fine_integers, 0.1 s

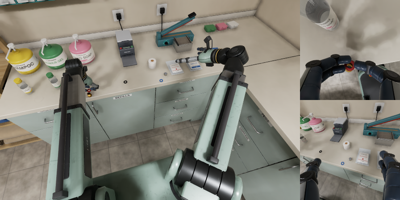R 567 -369 248, 78 31 -54, 34 -94 -5, 126, tips 0 -75 146, 12 74 147, -12 74 147. L 666 191 37, 23 3 -97, -28 -95 -10, 10, tips 0 17 129, 12 -6 129, -12 -16 131. Camera 29 -19 746, 54 -14 -83, -26 -97 0
56689,-36915,24786,-25516,-4122,-13771,12610,0,-7487,14559,1151,7361,14675,-1151,7361,14675,66585,19126,3656,-30207,4508,-3471,1043,0,1653,12937,1151,-557,12940,-1151,-1643,13117

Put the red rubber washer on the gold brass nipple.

56708,-36915,24773,-25519,-4121,-13776,12610,0,-7487,14560,1151,7361,14675,-1151,7361,14675,65435,19817,2690,-30210,4497,-3456,0,0,1454,12834,1152,-618,12948,-1151,-1302,12917
